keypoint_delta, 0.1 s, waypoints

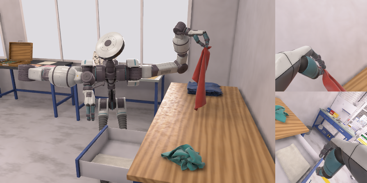R -298 614 1360, 0 100 1, 10 1 -99, 38, tips 21 29 153, 30 87 155, 6 87 155. L 524 215 1789, 48 85 -22, -77 53 35, 0, tips 21 -55 152, 37 -69 155, 6 -58 152. Base. Camera 1587, 0 31 95, 100 0 0

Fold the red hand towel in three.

R500501499499499506499500497t500499500i500500500m500502500 L500501500t505470485i492522490m500506497 B500500500
